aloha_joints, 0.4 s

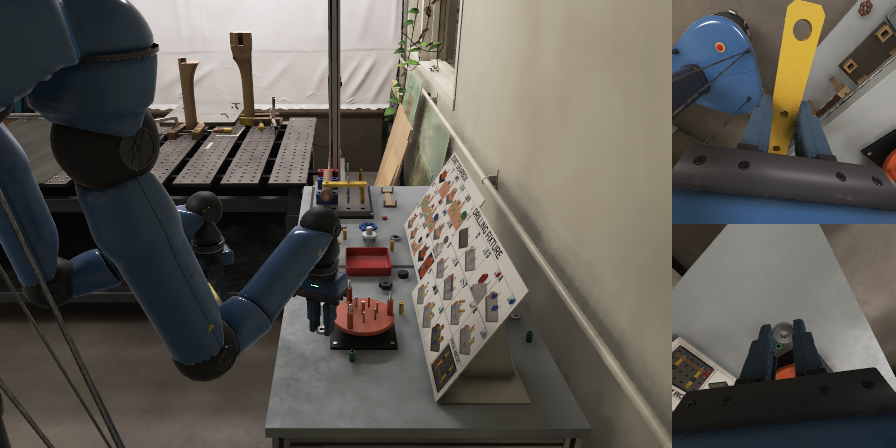R joints -8 11 102 0 -113 -7, 486 -154 138, 0 0 -100, -26 97 0, 23. L joints -17 1 111 0 -112 -92, 414 113 121, 0 0 -100, 95 -33 0, 28. Torso joints 779. Base. Camera -202 -819 798, 67 61 -41, 67 -74 0
[-0.304, 0.010, 1.941, 0.000, -1.951, -1.599, 0.30, -0.146, 0.183, 1.782, -0.001, -1.967, -0.117, 0.24, 0.779, 0.000, 0.000, 0.000]

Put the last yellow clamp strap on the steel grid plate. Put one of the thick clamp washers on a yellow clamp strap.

[-0.305, 0.013, 1.940, -0.002, -1.953, -1.599, 0.00, -0.145, 0.185, 1.779, 0.000, -1.966, -0.118, 0.00, 0.780, 0.002, 0.013, -0.003]
